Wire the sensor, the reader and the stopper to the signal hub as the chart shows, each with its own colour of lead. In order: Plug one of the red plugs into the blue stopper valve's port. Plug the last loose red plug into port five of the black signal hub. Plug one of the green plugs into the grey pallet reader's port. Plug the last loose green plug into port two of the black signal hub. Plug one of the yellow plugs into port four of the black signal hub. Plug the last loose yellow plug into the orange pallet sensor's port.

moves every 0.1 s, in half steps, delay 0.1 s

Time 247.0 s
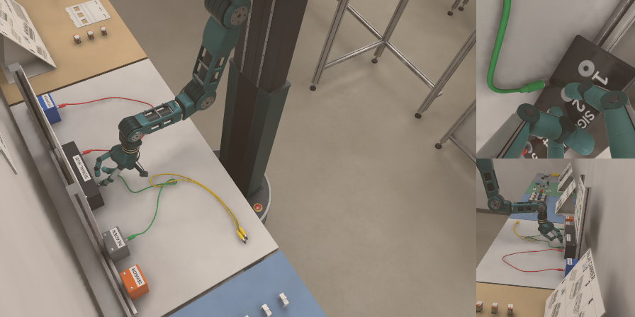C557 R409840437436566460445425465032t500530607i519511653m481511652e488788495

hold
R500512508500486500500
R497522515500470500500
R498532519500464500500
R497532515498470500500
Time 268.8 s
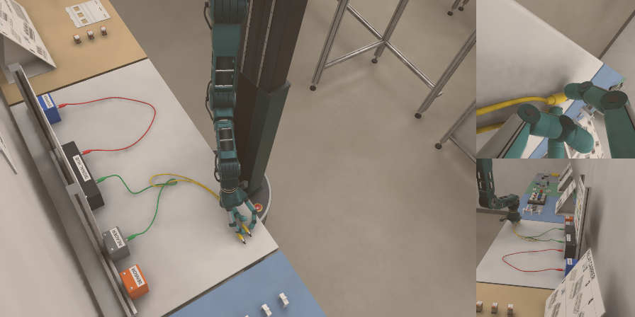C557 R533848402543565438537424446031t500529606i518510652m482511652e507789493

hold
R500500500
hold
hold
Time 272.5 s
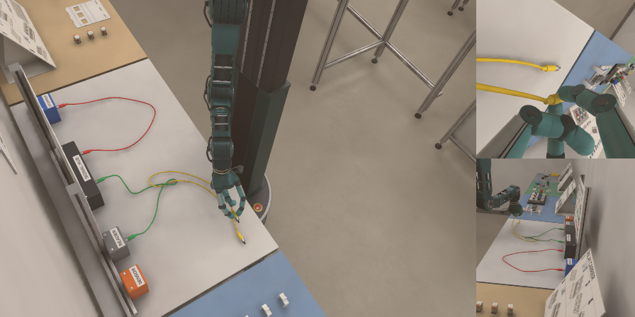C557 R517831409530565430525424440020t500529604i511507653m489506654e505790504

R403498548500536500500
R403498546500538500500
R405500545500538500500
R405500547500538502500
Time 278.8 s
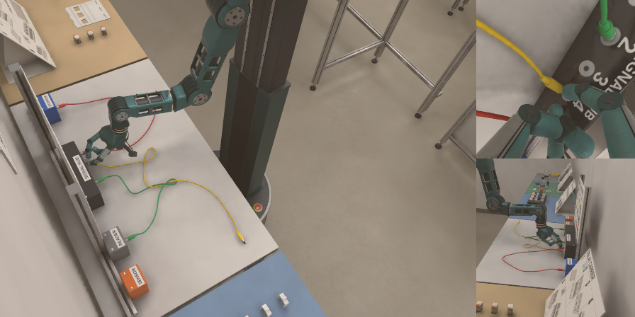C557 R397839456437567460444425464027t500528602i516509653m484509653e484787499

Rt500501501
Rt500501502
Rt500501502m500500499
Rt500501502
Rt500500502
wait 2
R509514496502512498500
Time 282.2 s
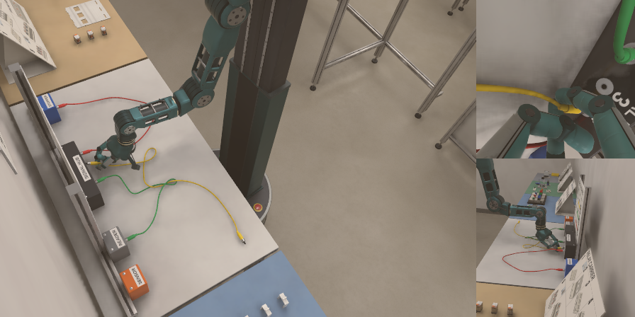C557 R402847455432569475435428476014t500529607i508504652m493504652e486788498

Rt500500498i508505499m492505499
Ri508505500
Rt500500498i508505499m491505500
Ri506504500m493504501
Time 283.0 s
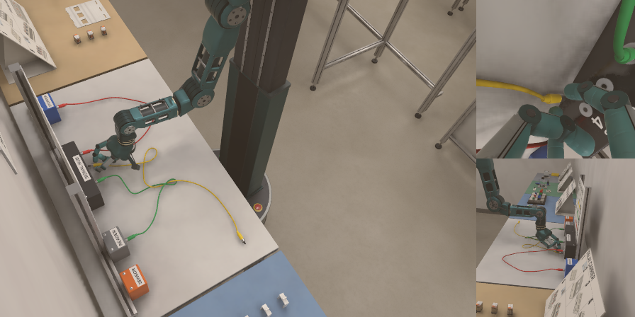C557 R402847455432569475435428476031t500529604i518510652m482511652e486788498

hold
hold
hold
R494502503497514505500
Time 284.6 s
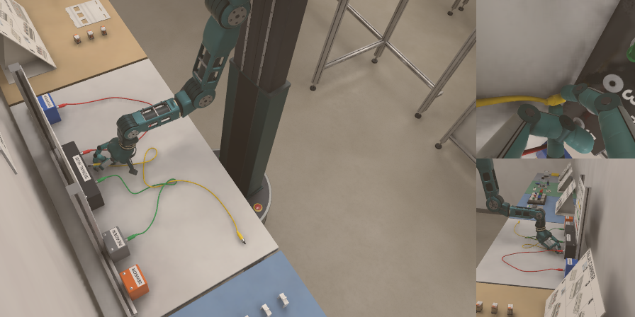C557 R400849456426565483437424485023t500529606i513507653m487508653e487788497

Ri494497499m505497499
Ri492495498m508496498
Ri491495497m509495496
Ri489494495m511494495
Rt500500498i488493493m512493493
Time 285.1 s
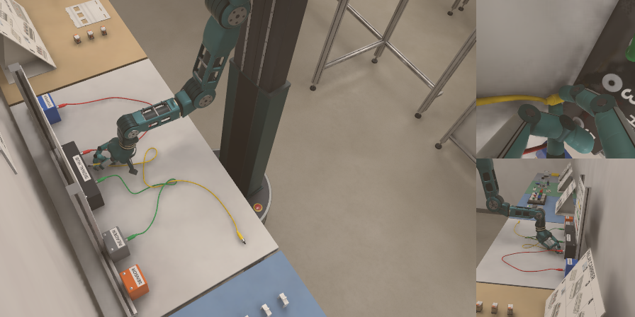C557 R400848456426565483437424485021t500529606i511507654m488507654e487788498

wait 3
R502494502
R502486502502498500500
R501478506500486500500
R500476510500472498500
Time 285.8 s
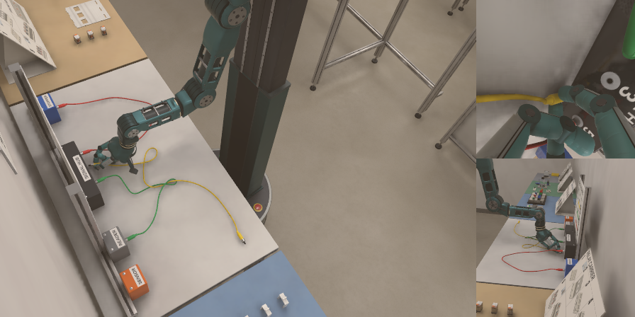C557 R401847456426565483437424485020t500529604i511506654m489506654e488788498

R500474512502464498500
R500474510502464498500
R493480505500470500500
R488484500500476500500
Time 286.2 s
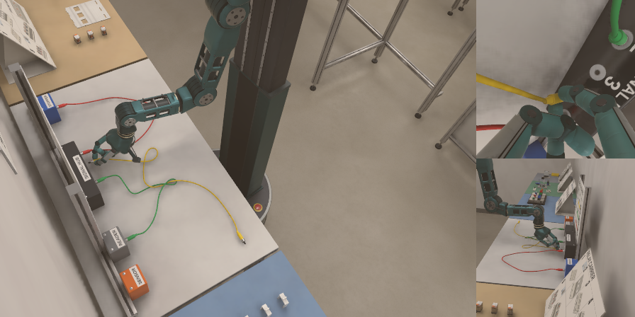C557 R401841458434566465441425469020t500529604i511506654m489506654e488788501

R489490498500486500500
hold
hold
hold
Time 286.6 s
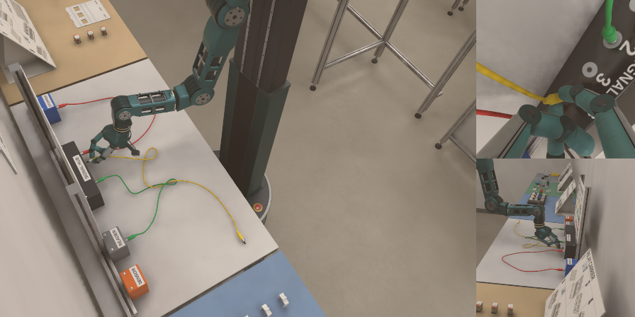C557 R399840457437566459444425464020t500529604i511506654m489506654e486788500

hold
hold
R490500492
R481500487
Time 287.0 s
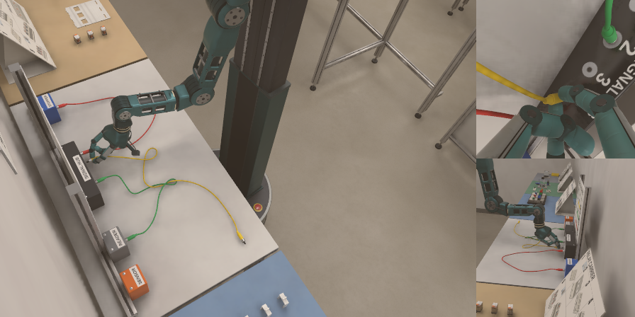C557 R399840457437566459444425464020t500529604i511506654m489506654e486788500

R484498491
hold
hold
hold
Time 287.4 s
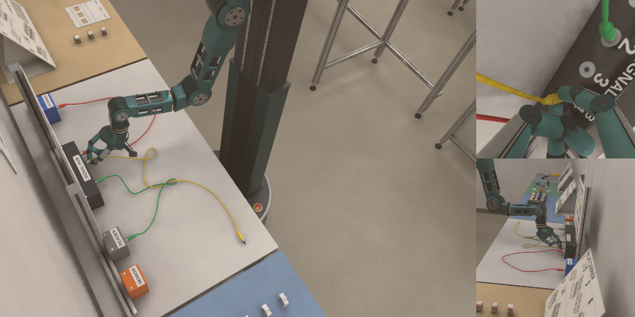C557 R397840456437567459444425464019t500529604i511506654m489506654e484787499

hold
Rt500500501i506503500m494503500
Rt500500502
Rt500500501
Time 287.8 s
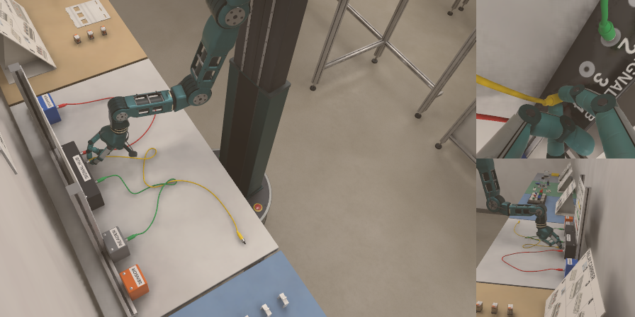C557 R397840456437566459444425464022t500529605i512507653m487507653e484787499

Rt500499498i506503500m495503500
Ri502501499m498501499
Rt500499497
Rt500500499
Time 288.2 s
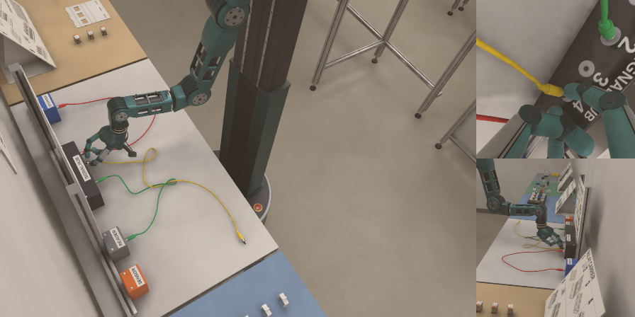C557 R397840456437566459444425464029t500528603i517510653m482510653e484787499

hold
Rt500500501
Rt500500501
Rt500500502
Rt500501502
R502502500502502500500t500501503
R512508498503510495500
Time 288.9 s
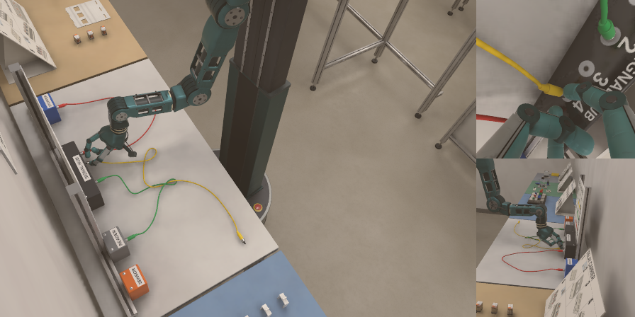C557 R397840456437566460444425464029t500529605i517510653m483510653e484787499

R522516498503520493500
R525524501503516495500
R521526504502508498500
R511518506
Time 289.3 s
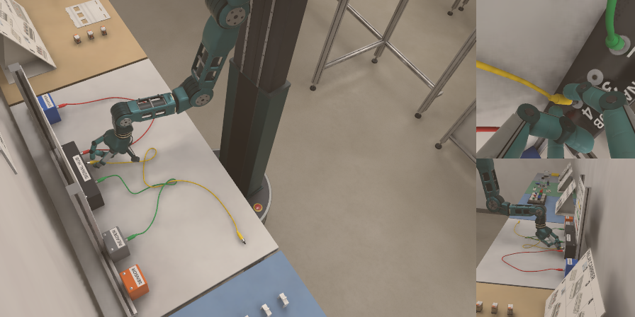C557 R401843456436569467439428468030t500530607i517510653m483510653e486788499

hold
hold
hold
Ri492495500m509495500
hold
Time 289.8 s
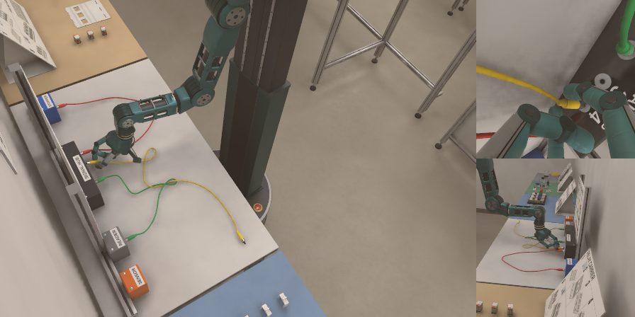C557 R402845457436569468438428469030t500530607i517510653m483510653e487788499

Ri491495500m509495500
Ri494496499m507496499
Ri491495498m510494497
Ri488493496m513493495
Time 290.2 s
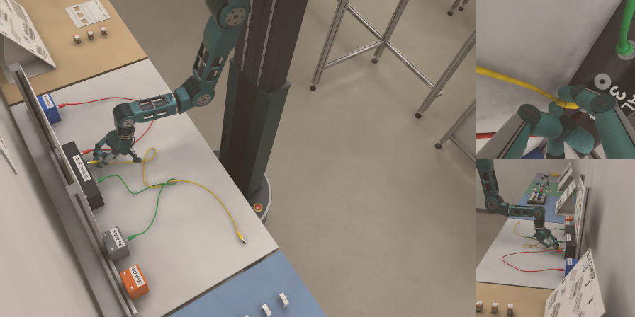C557 R402845457436569468438428469020t500530607i511506654m489506654e487788499

Ri486492494m515491493
Rt500500498i492495495m507496495
Ri499500498m500500499
Ri501501499m497502500
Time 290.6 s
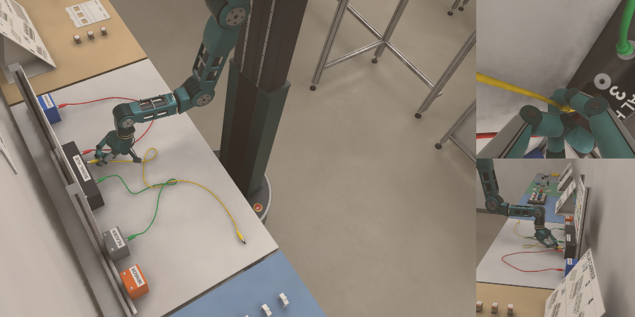C557 R402845457436569468438428469010t500530606i505503653m496502652e487788499

Ri502501500
hold
Rt500500501i508505500m492505500
Rt500500502i508505500m492505500
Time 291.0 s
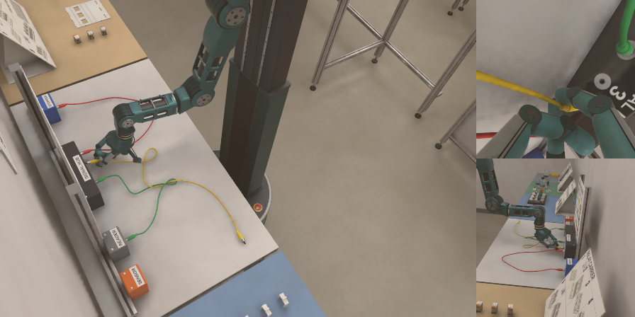C557 R402845457436569468438428469014t500530605i508504653m493504652e487788499

Ri508505500m491505500
Ri507504500m493504500
hold
Rt500500498
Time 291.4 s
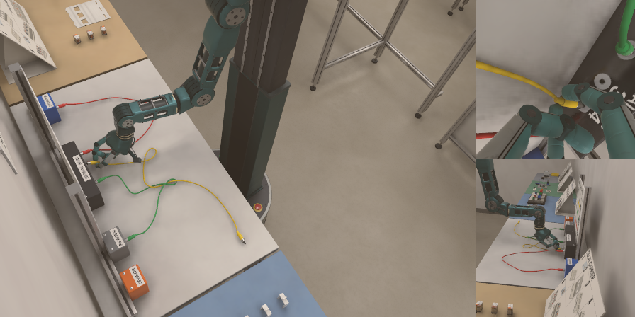C557 R402845457436569468438428469029t500530607i517510652m483510652e487788499

hold
hold
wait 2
R502506498500504500500t500500501
R502512498500506500500
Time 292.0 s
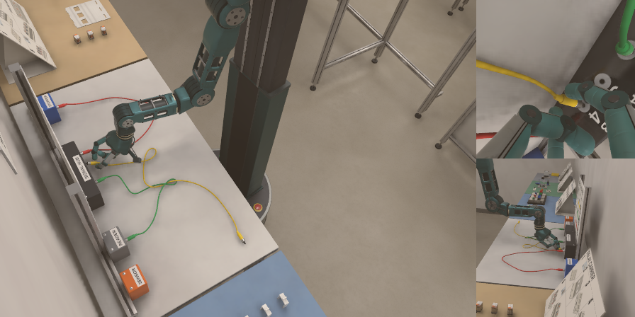C557 R402845457435569468438428469032t500530605i519511652m482511652e487788499

Rt500500501
Rt500500501
R500500498
hold
Ri492495500m508495500
Ri492495501m508495501
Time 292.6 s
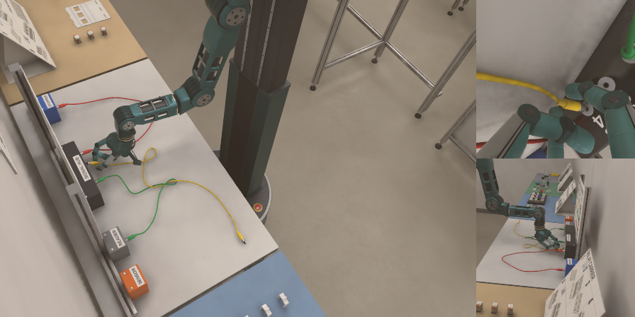C557 R402847456435569469437428470032t500530606i519511652m482510652e487788499

Ri492495500m508495500
Ri493496499m506496500
Ri493496499m506496499
Ri491495498m508495498
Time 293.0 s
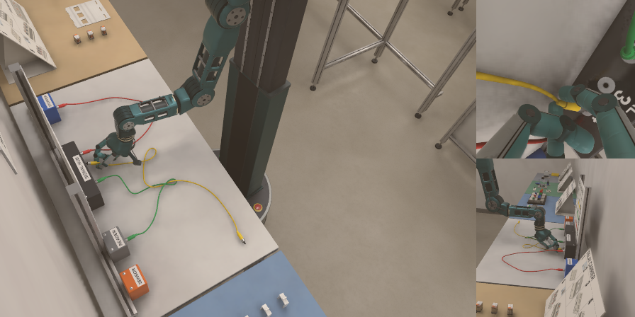C557 R402847456435569469437428470019t500530606i510506653m490506653e487788499

Ri489493496m511494497
Rt500500499i487492494m512493495
Rt500499498i493496496m506497497
Ri500500499m500500499
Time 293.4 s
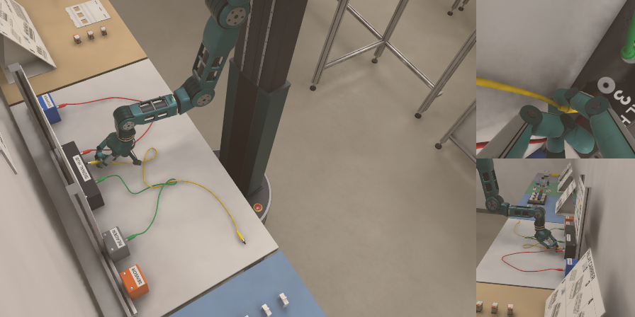C557 R402847456435569469437428470010t500530606i505503653m495503653e487788499

Ri502501499m498501499
Rt500500501i502501500
hold
Rt500501502
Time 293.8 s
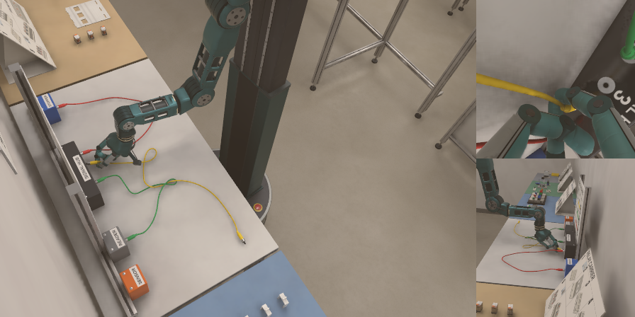C557 R402847456435569469437428470014t500529605i507504653m493504653e487788499

hold
Ri508505500m492505500
Rt500500498
Ri508505500m491505500
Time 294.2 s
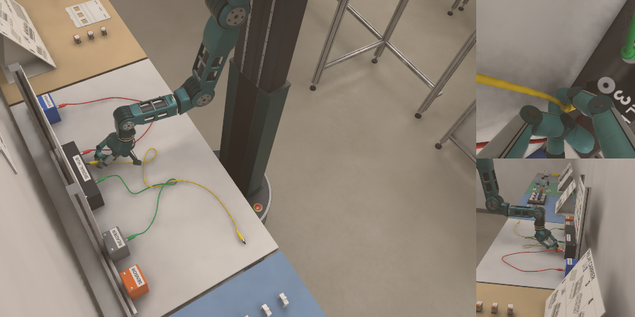C557 R402847456435569469437428470016t500530607i508505653m492505652e487788499

Rt500499498i507504500m493504500
hold
hold
Rt500500501
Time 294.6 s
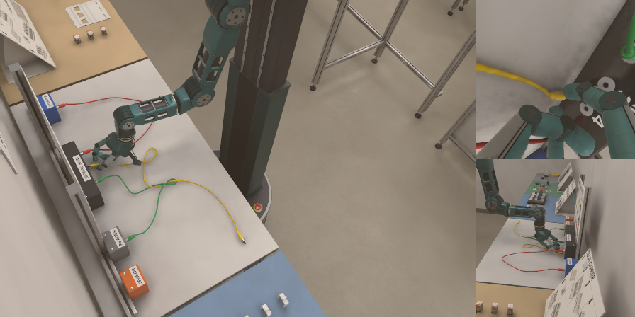C557 R402847456435569469437428470031t500529604i518510653m482511652e487788499

hold
Rt500501502
hold
hold
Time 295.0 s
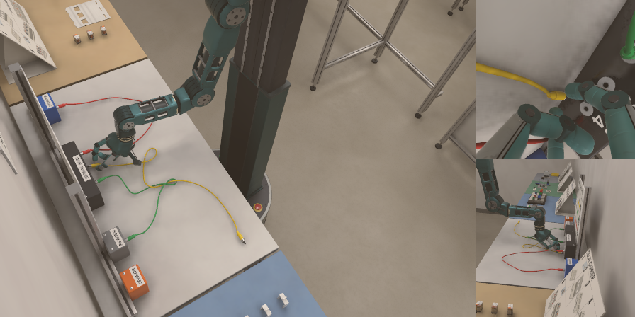C557 R402847456435569469437428470032t500529605i519511653m481511652e487788499

hold
hold
R493502497499512504500
R489504496497520507500
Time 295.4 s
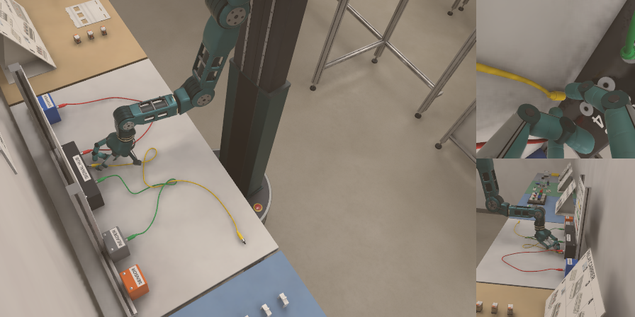C557 R402847456435569470437428471033t500530606i519511653m481511652e487788499

R489506494497522507500
R491506496497520507500
R493508497499512504500
R498508500
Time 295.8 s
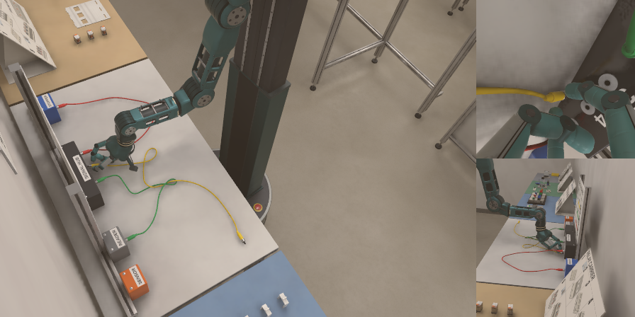C557 R399847455428566478437425481033t500530606i519511653m481511652e486788498

R500506500
hold
hold
R500500500
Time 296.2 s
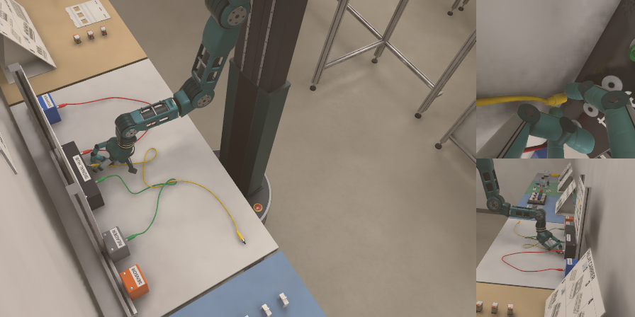C557 R399849455427565479437424482033t500530606i519511653m481511652e486788497

Ri494497501m506497501
hold
hold
Ri493496499m507496499
